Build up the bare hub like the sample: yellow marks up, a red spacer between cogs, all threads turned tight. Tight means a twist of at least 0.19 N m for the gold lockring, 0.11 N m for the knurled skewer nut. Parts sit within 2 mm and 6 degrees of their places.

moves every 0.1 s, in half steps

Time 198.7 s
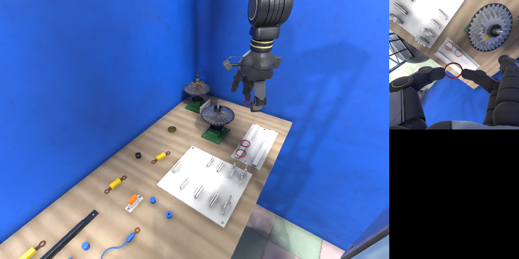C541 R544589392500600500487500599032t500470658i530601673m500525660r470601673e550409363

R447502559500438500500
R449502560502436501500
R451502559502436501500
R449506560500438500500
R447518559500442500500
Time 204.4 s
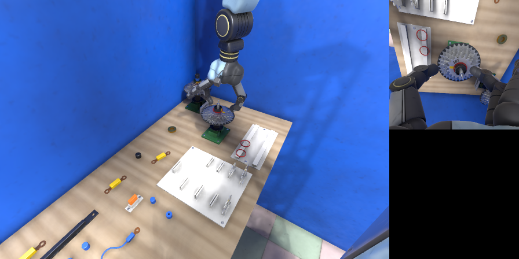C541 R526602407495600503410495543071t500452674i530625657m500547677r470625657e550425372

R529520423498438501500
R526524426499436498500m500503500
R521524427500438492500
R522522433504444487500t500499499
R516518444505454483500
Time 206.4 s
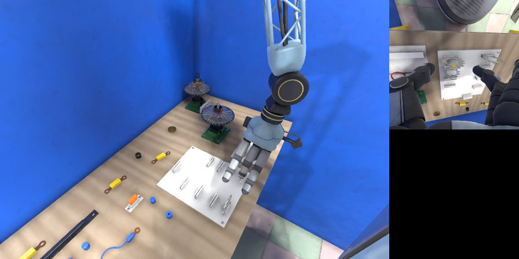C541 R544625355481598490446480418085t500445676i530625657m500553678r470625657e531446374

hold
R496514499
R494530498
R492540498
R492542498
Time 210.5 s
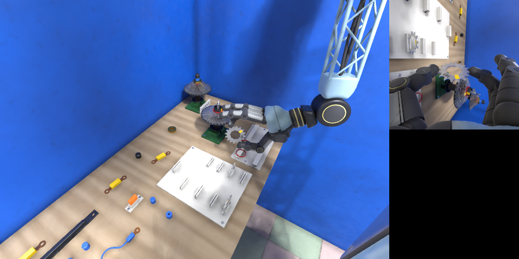C541 R536613379413547517461415534063t500455670i530594676m500542672r470594676e593466386

R488482534463550520500
R488482534463552520500
R487482536465552519500
R485480535467554520500
R486480533469554522500
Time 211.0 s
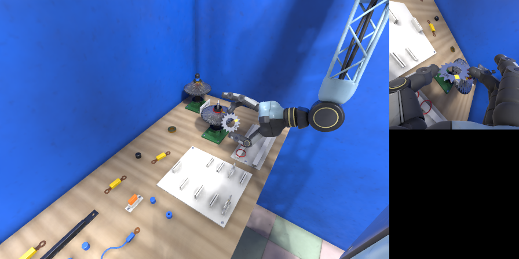C541 R532608389419541543501429570063t500455670i530594676m500542672r470594676e605468384

R488482534469552526500
R487482536473550534500
R487482536474548538500
R488482534477544543500
R488482534478538548500
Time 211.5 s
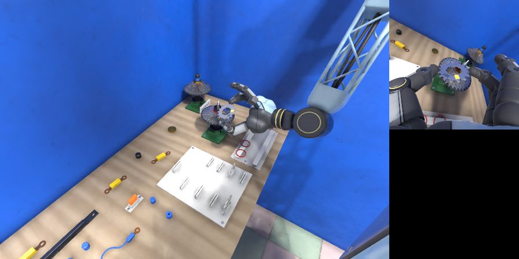C541 R530603398431530566551456574063t500455670i530594676m500542672r470594676e619477381

R487484536478532552500
R489484538479526556500
R485490550484518554500
R481498563486512548500
R481522557491506531500
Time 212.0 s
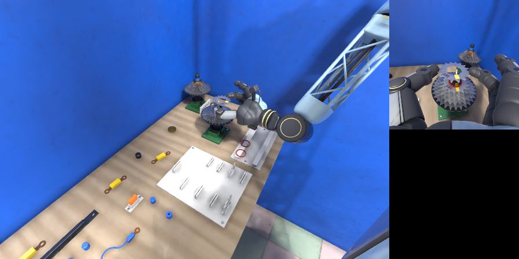C541 R526600412435511575575498566063t500455670i530594676m500542672r470594676e631494375

R487546538
R494554515
R499544504
R502524501
R501508498500500500500
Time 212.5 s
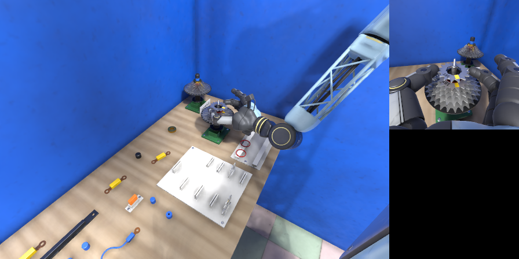C541 R525610415434510575575500566063t500455670i530594676m500542672r470594676e628504374

hold
hold
R500500500
R498504501500502500500
R498506501
R498506501502502499500
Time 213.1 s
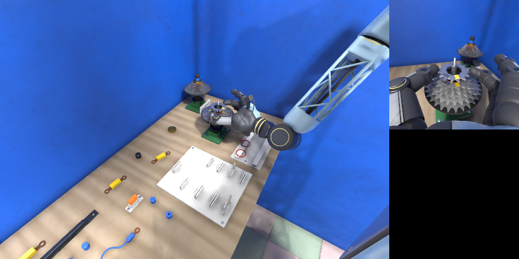C541 R524611415435510575576500565063t500455670i530594676m500542672r470594676e628505374

hold
R498502499
R498502499
hold
hold
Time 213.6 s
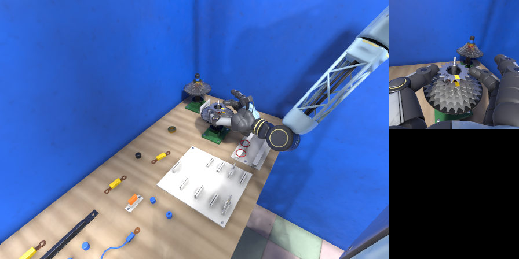C541 R524612416435509576576499565063t500455670i530594676m500542672r470594676e628506374

R502500501
hold
R501500498
hold
R499502498
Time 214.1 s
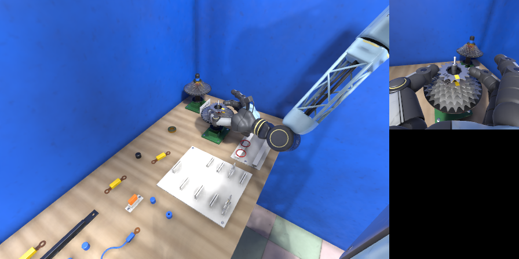C541 R524612415435509576576499565063t500455670i530594676m500542672r470594676e628506374

R498502499
hold
hold
R500500500
hold
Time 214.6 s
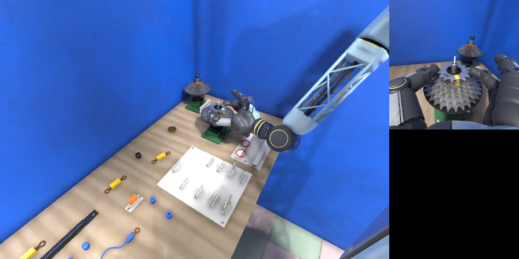C541 R524612416435509576576499565063t500455670i530594676m500542672r470594676e628506374

hold
R501500498
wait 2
R500504500
R500506500
R500506500
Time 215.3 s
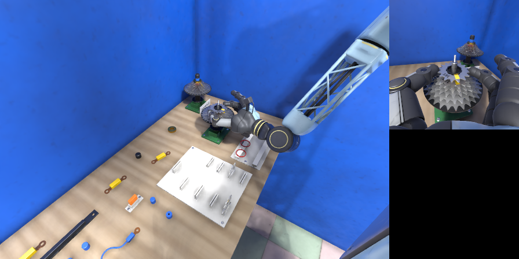C541 R524613416435509576576499565063t500455670i530594676m500542672r470594676e627507374

hold
hold
hold
Rt500508499m500488497
Rt500501500m500498500
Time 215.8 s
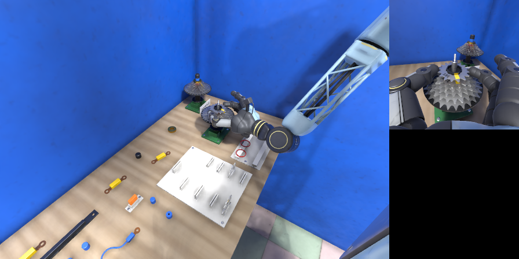C541 R524613416435509576576499565063t500455670i530594676m500542672r470594676e627507374

Rt500500501m500500501
Rt500499501m500500502
Rt500499502m500500502
Rt500499503m500500503
Rt500496506i500502499m500503505r500502499
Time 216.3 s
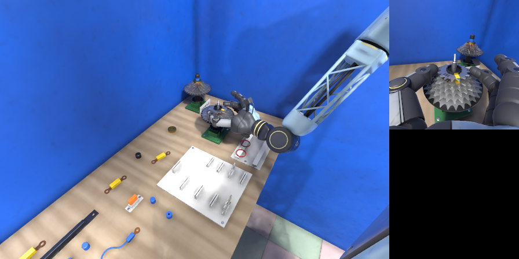C541 R525613415435509576576499565068t500453672i530594676m500544675r470594676e627507374

Rt500493505i500514493m500507504r500515492
Rt500494503i500517491r500520489
Ri500521488r500520488
Rt500500499i500514490r500515489
Rt500500499i500512491r500511491
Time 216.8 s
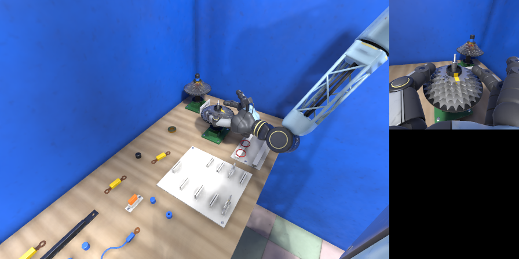C541 R524613416435509576576499565081t500446676i530616664m500551679r470616664e627507374

Ri500508493r500508494
Ri500506495
Rr500502498
hold
hold
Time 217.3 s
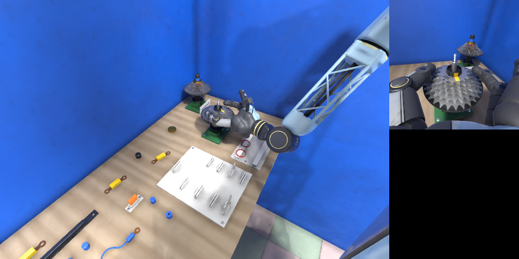C541 R524613416435509576576499565081t500447675i530624657m500551679r470624657e627507374

R500482500t500503500m500498499
R501466496498500501500t500507497m500494497
R513458479492500500500t500510492m500491492
R524466461484502499500t500511487m500490488
R529486457466504501500t500508490m500495492
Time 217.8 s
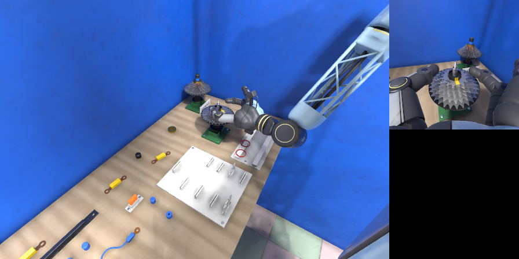C541 R527606412436514576577503564061t500456669i530624657m500541671r470624657e631499374

R526508462449508502500t500504493m500496492
R520520468441510501500m500497494
R517522472440514499500m500497495
R517522472440516497500t500500498
R516520473441520495500t500501501m500498499
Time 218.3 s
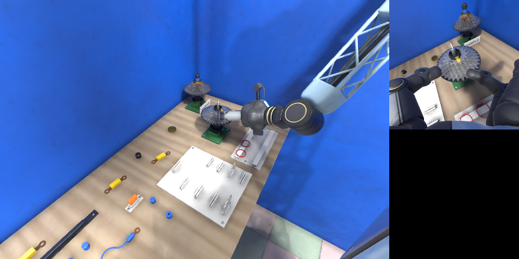C541 R533611403444549567583532547050t500462661i530624657m500535662r470624657e635482374

R516522473442522493500t500502503i500497503m500494498r500497503
R516522475442526491500t500500499i500501500m500501500r500501500
R515522477443528489500t500500498m500502500
R516524475445530488500m500503501
R516524475448532485500
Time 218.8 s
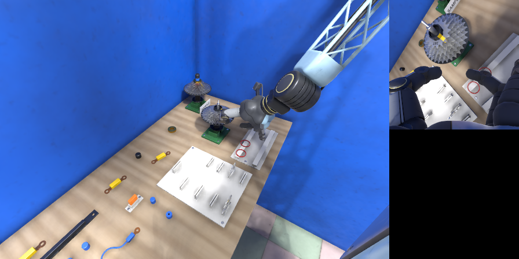C541 R537618395461580545591541506049t500463660i530625657m500535661r470625657e624465378

R515526477451534483500
R514524481454534480500
R512524481458532479500
R511520484464530481500
R510520486470526481500
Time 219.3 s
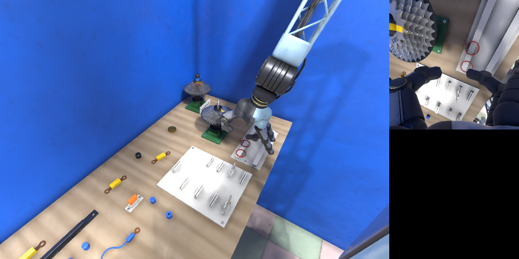C541 R541624389483597519591523466049t500463659i530625657m500535661r470625657e595450383

R512518489474524482500e362472503
R510522488476522482500e367486498
R513534485478522483500e359504496
R513544483484518485500e372520496
R508540488491510489500e423530500
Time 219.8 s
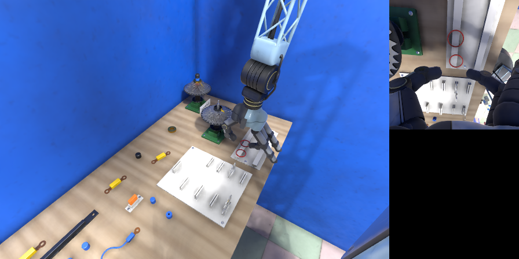C541 R544632384497600501584503445049t500463659i530625657m500535661r470625657e565448383

R506530493e478528504
R504514499e499516504
Re498506501
R498500499
hold
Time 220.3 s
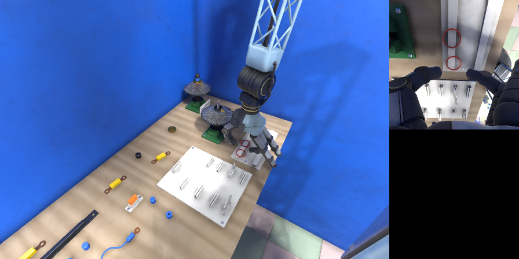C541 R545636383500600500583500444049t500463659i530625657m500535661r470625657e562452384

R502504501
R502514501
R500526500
R498534499
R499534502
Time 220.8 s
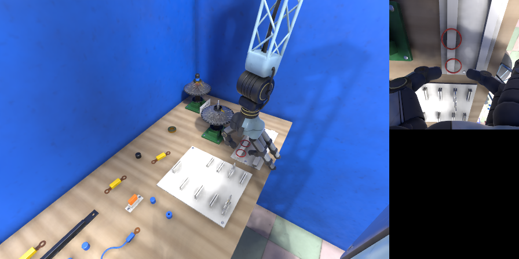C541 R545640383500600500583500444049t500463659i530625657m500535661r470625657e563457385

R500528500
R499518502
R500510500
hold
hold
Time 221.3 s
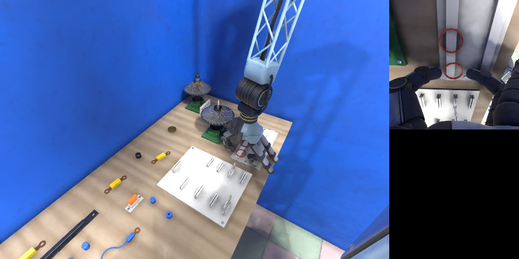C541 R545645383500600500583500444049t500463659i530625657m500535661r470625657e564462386

R500498500t500501499m500499499
R500498500t500504499m500496499
Rt500505499m500495499
hold
Rm500495499
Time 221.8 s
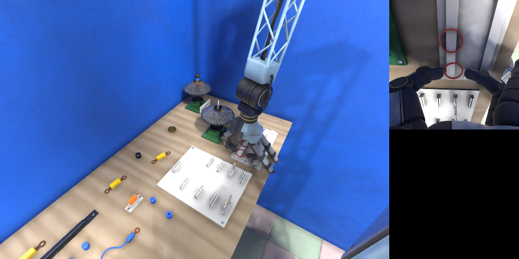C541 R545645383500600500583500444041t500467658i530625657m500531660r470625657e564461386

Rt500503500m500495500
Rt500506500m500495500
Rm500495500
Rt500500499m500499500
Rt500500499i500498502m500496498r500498502
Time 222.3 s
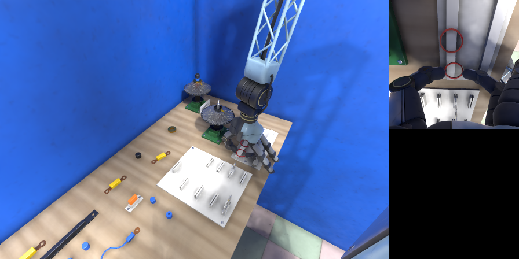C541 R545644383500600500583500444034t500470658i530625657m500527661r470625657e564461386

R500496500t500501498i500493506m500494497r500493506
R500480500t500502499r500492506
R500458500500498500500t500503499i500492506m500496499r500492506
R500430500500492500500i500492506r500492506
R500410500500484500500i500492506r500492505
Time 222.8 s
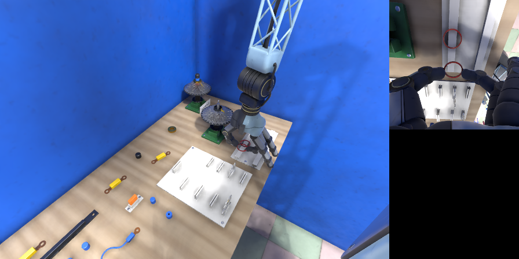C541 R545634384500600500585500447032t500470658i530614666m500525660r470614665e562453384

R500404500500466500500t500504499i500492505m500495499r500492505
R502406501500448500500i500493505r500492505
R500412500498438499500i500495503r500493504
R500416500498438499500i500495503r500493504
R499420498498438499500i500498501r500494503
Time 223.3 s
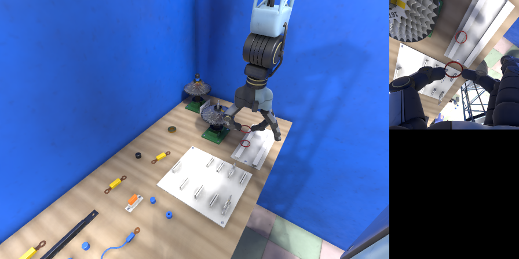C541 R545610384499600500600501492032t500470658i530605672m500525661r470603672e550428374

R502420501501438498500i500497501
R502420501501436498500
R498420501498436499500i500497501m500494497
R493422510498438499500i500497501
R487428523498438499500
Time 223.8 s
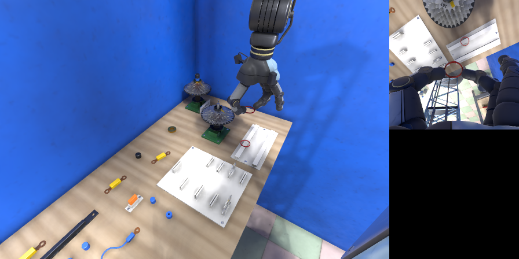C541 R544590385500600500588500548032t500470658i530600673m500525660r470600673e543409361

R476442539500438500500
R466458552500438500500
R461476562498438499500
R455490568498438499500
R451500573500438500500
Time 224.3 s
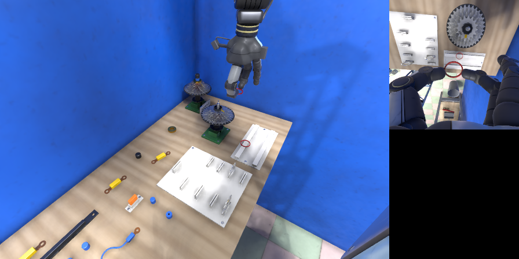C541 R535582399500600499548501588032t500470658i530599674m500525660r470600673e537405356

R448506578502442501500
R447528580502460501500
R450556577500478500500
R466582552500492500500
R484594527502498501500
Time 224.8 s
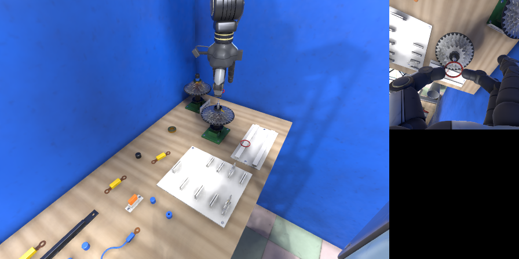C541 R523595417500600499523501597032t500470658i530600674m500525660r470600673e532420364

R496588505
R500574500
R501554498
R500538500
R502518499
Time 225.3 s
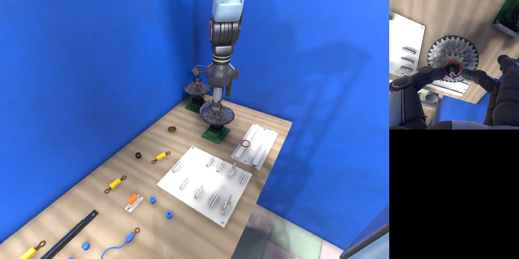C541 R523610417500600500524500597032t500470658i530600674m500525660r470600673e530435370

hold
hold
hold
R500500500
R501502498502500499500
R502502494506500495500
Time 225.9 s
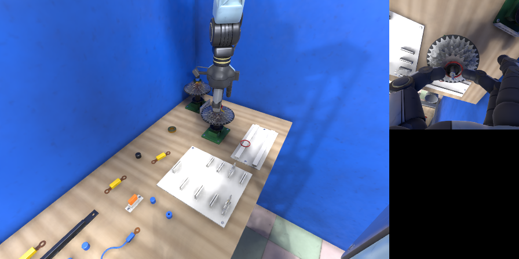C541 R523610417501600501524499597032t500470658i530600674m500525660r470600673e530435370

R502502494
R499502498502500499500
hold
hold
R500502500
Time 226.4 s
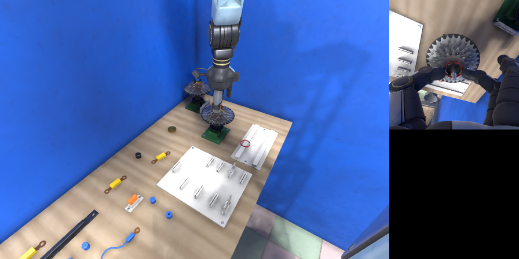C541 R523611416502600503524497597032t500470658i530600674m500525660r470600673e528435369

hold
hold
R502502501
hold
R501502498
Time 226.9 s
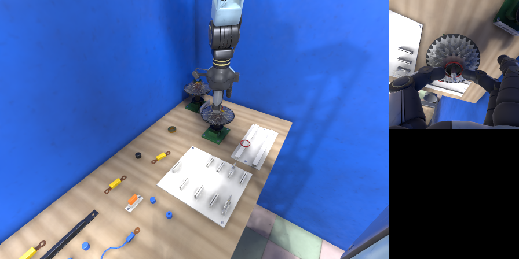C541 R523611417502600503524497597032t500470658i530600674m500525660r470600673e528436370

R500506500
R500510500
hold
hold
hold
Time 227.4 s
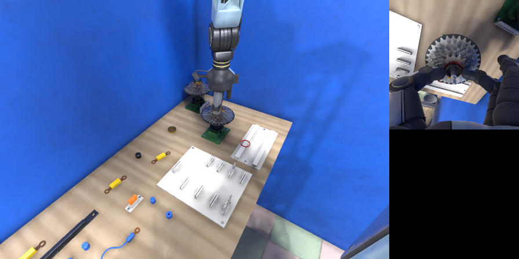C541 R523612417502600503524497597032t500470658i530600674m500525660r470600673e528437370

Rt500502499m500496498
Rt500501500m500499500
Rt500499500m500501500
hold
Rt500498500m500502500
Rt500497500i500506497m500504500r500506497
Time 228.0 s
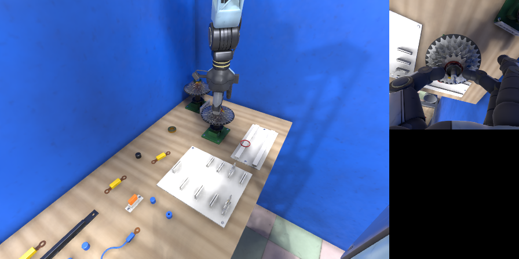C541 R523613416502600503524497597034t500469658i530600673m500527660r470600673e528437370

Ri500515491m500504500r500513492
Ri500519488r500516490
Ri500517489r500514490
Rr500510493
Ri500506495r500508494
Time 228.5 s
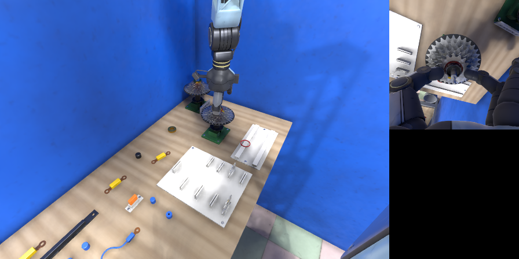C541 R523613416502600503524497597040t500467658i530622660m500530660r470619661e528437370

Ri500503497
Rr500504497
hold
Ri500501499
R500494500t500498500m500502500
R500476500t500495502m500506502
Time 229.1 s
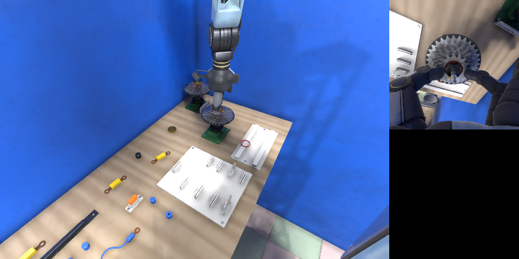C541 R523612416502600503524497597040t500467658i530624657m500531660r470625657e528437370

R499452496500498500500t500491508m500509508
R500426485500496500500t500490512m500507510
R501416463500486500500t500488515m500510514
R499426431500468500500t500490511
R500450408498450499500m500508507
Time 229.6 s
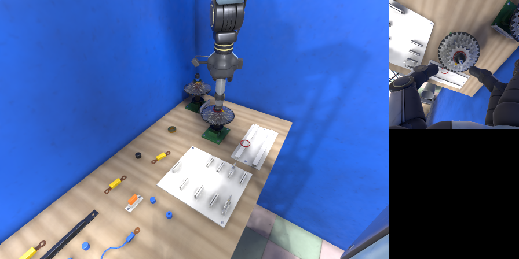C541 R523596409501600504513496599069t500452674i530625657m500545676r470625657e530420363

R500476406496440499500t500496503
R500492415497436497500t500499500m500502501
R499500418497436497500
R499500418496436499500
R500500416498436499500
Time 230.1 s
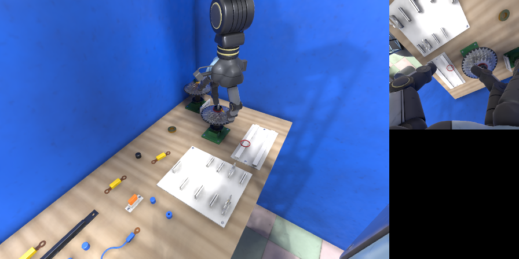C541 R523592386501600503457498590077t500448676i530625657m500549678r470625657e532411358

R501498419498436499500
R499500418498436499500
R499500418498436499500
R501500417498436499500
R501500419498436499500
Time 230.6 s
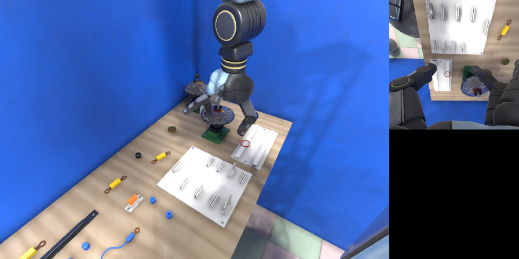C541 R523592365500600503414499552077t500449676i530625657m500549678r470625657e527408353

R501500419498436499500
R501500419499436498500
R501500419499436498500
R499502418500436500500
R498506420500436500500
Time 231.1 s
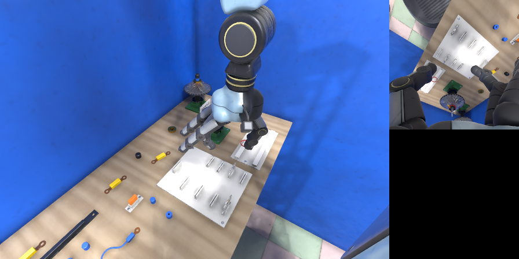C541 R524592344499600502400499495077t500449676i530625657m500549678r470625657e512408343

R500516423500436500500
R500532429501436498500
R501548440501436498500
R500564458500436500500
R500578473500438500500
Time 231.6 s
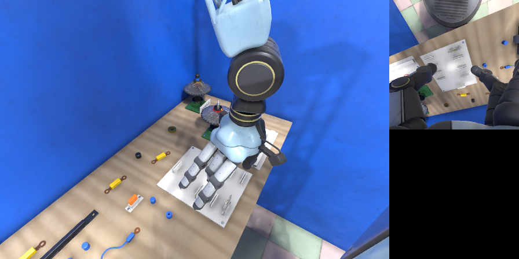C541 R523602327499600501419500441077t500449676i530625657m500549678r470625657e486424328

R501590490500446500500e430616482
R499592498500456500500e450614494
R499584502500472500500e463602498
R500570500502484501500e471586493
R501552498e480562496
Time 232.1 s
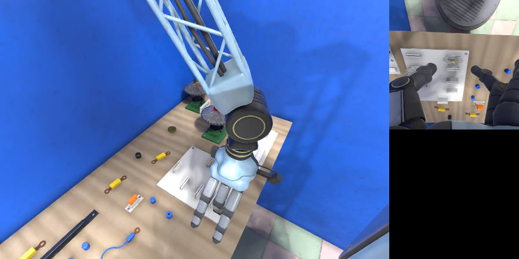C541 R523624326499600501444500417077t500449676i530625657m500549678r470625657e472451325

R500534500e490540499
R499516502e496516501
Re498506499
hold
hold
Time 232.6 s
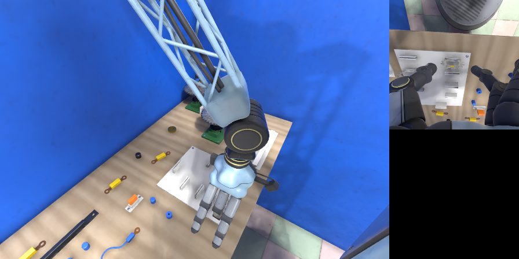C541 R523629326498600501445500417077t500449676i530625657m500549678r470625657e471457325

R502512501
R502526501
R502538501
R499538502
R500532500
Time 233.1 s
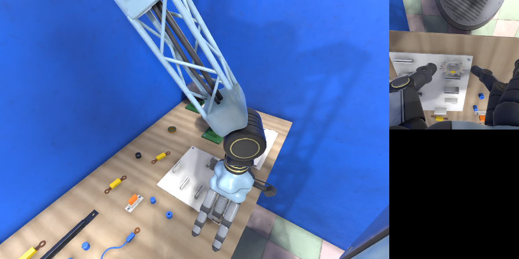C541 R523635326498600501444500417077t500449676i530625657m500549678r470625657e470464325

R500522500
R500512500
hold
hold
hold
Rt500503499m500496498
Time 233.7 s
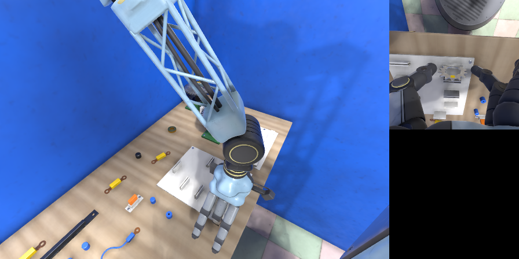C541 R523638326498600501444500417076t500449676i530625657m500549678r470625657e470467325

Rt500507494m500493493
Rt500510489m500490488
Rt500511485m500490485
Rt500510489m500499498
Rt500506500i500498502m500498504r500499501
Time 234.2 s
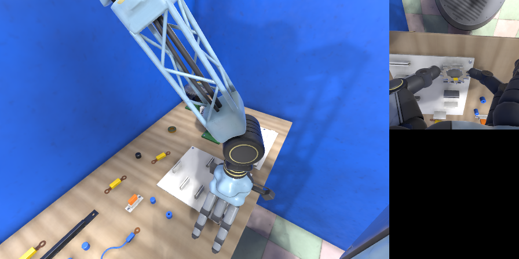C541 R523638326498600501444500417058t500461662i530624657m500542667r470625657e470467325

Rt500501506i500494505m500493504r500495504
Ri500493506m500487500r500492507
Rt500500504i500492506m500487498r500492506
Rt500505499i500492506m500489496r500492506
Rt500507497i500492506m500492496r500492506
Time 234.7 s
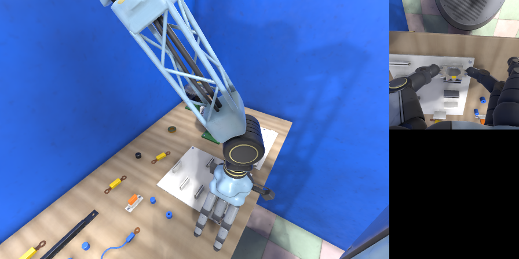C541 R523638326498600501444500417057t500457669i530614665m500537670r470614665e470467325

Rt500508496i500492505r500492505
Ri500492505r500492505
Rt500506498i500492505r500492505
Ri500492505r500492505
Ri500492505r500493504
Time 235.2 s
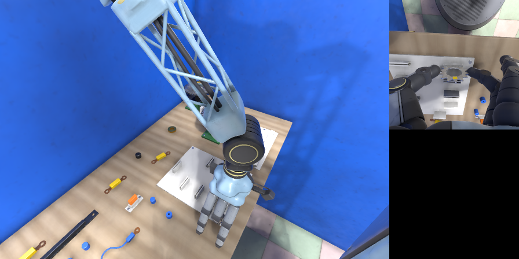C541 R523638326498600501444500417057t500458667i530602673m500538669r470602673e470467325

Ri500493504r500496502
hold
Rr500498501
R499492502t500509498i500499500m500486496r500499500
R499474502t500510498m500484495r500498500
